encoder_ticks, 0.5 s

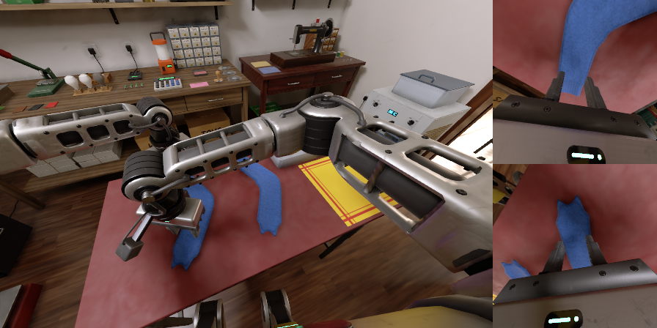R joints 83 -7 -98 96 -98 84 -61, 293 115 57, 1 0 -100, 27 96 0, 40. L joints 83 35 -93 91 -96 83 -83, 476 151 58, 0 0 -100, -64 77 0, 39. Torso joints 383. Base. Camera 119 -10 456, 68 -9 -73, -13 -99 0
2994,1973,936,3145,934,3002,1358,40,2993,2449,986,3088,957,2993,1101,39,383,0,0,2048

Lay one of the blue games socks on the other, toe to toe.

2972,1965,911,3128,912,2981,1356,40,2969,2439,976,3072,938,2968,1081,39,383,0,0,2048
